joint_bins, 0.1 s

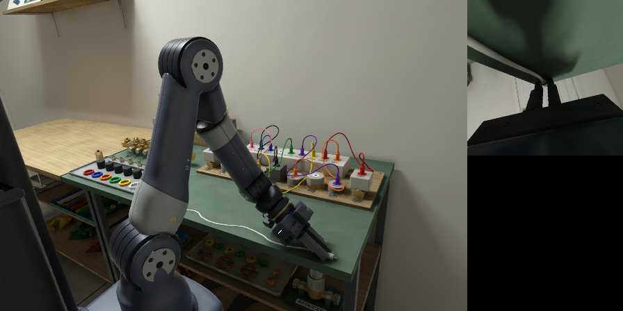R joints 17 30 120 -83 50 -37, 344 -266 875, 0 -80 -60, 100 -1 1, 12. Torso joints 431. Base. Camera -235 -432 1362, 77 53 -37, 54 -84 -8

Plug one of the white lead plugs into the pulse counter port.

128 128 128 128 128 128 1 128 128 128 128
